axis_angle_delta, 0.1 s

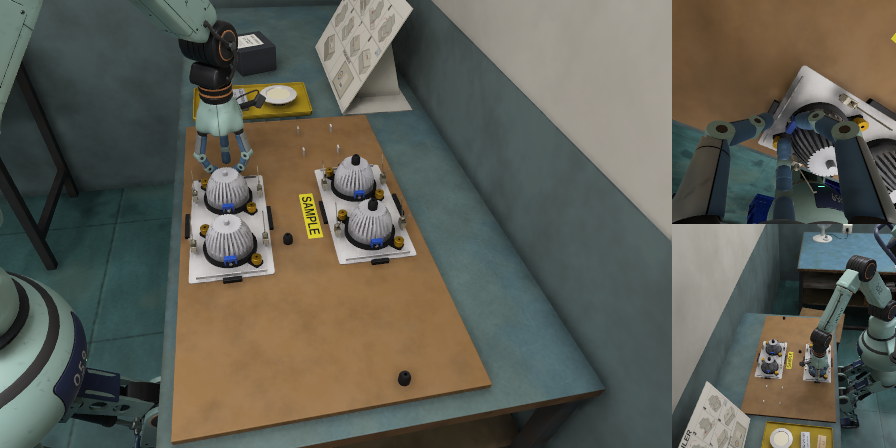R 303 332 59, -1 -1 -100, -4 -100 1, 30, tips 0 -22 147, 20 12 146, -20 12 147. Base. Camera 332 -469 637, 18 70 -69, 98 -21 4

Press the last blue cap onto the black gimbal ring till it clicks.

position: 0.0 -0.1 0.0; gripper: 2.2; thumb: 0.0 0.5 0.0; index: -0.4 -0.2 0.0; middle: 0.4 -0.2 0.0
